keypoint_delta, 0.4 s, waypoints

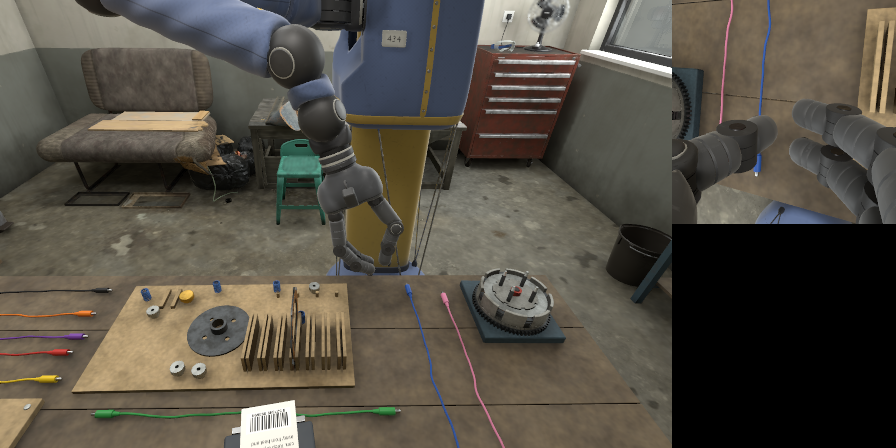R 77 411 487, 37 89 -27, -93 37 -5, 9, tips 0 -16 176, 15 15 178, -15 15 178. Base. Camera 579, 1 57 82, 100 -1 0

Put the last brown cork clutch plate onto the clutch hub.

R415488484387521471384493475t500500500i500499500m500500500 B500500500
